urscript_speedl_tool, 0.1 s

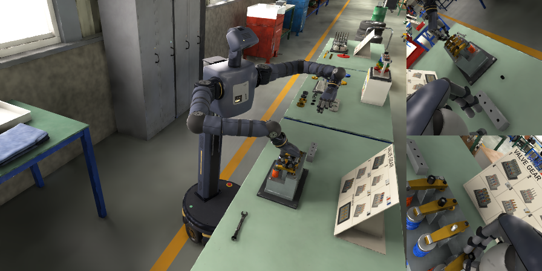R 403 795 1056, 0 100 0, 99 0 11, 7, tips 15 35 125, 24 56 126, 6 58 126, -9 40 65, -21 39 59. L 704 736 1503, 0 100 0, 62 0 78, 23, tips 15 -27 124, 24 -66 125, 6 -66 125, -9 -40 66, -21 -39 59. Base. Camera 1823, 1 53 85, 100 -3 0

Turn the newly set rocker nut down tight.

speedl(in_tool([0.000, 0.000, 0.000, 0.00, 0.00, 0.17]), a=5) # right
rq_move(255) # right
set_thumb([0.005, 0.034, -0.010]) # right
set_index([0.000, -0.014, -0.006]) # right
set_middle([0.000, -0.016, -0.005]) # right
set_ring([0.005, 0.000, -0.010]) # right
set_little([0.005, -0.004, -0.011]) # right
speedl(in_tool([0.000, 0.000, 0.000, 0.00, 0.00, 0.00]), a=5) # left
rq_move(193) # left
set_thumb([0.000, 0.000, 0.000]) # left
set_index([0.000, 0.000, 0.000]) # left
set_middle([0.000, 0.000, 0.000]) # left
set_ring([0.000, 0.000, 0.000]) # left
set_little([0.000, 0.000, 0.000]) # left
set_base([0.000, 0.000, 0.00])
